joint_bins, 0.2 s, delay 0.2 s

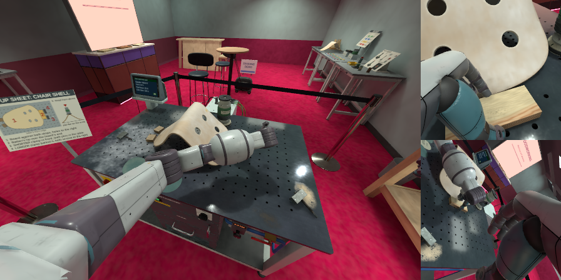R joints -29 66 70 133 -75 58 136, 465 -439 1225, 50 0 -87, 49 83 28, 64, tips 22 16 153, 30 100 154, 6 100 155. L joints 76 11 -70 78 15 -114 147, 815 16 906, 42 0 -91, -1 -100 -1, 36, tips 21 -19 153, 21 -95 155, 9 -56 78. Torso joints 513. Base. Head 14 40. Camera 174 21 1494, 74 19 -65, 25 -97 0

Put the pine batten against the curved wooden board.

128 128 128 128 128 128 128 137 128 128 128 128 128 128 128 128 128 128 128 128 128 128 128 128 79 127 140 130 127 116 130 128 128 128 128 128 128 128 128 128
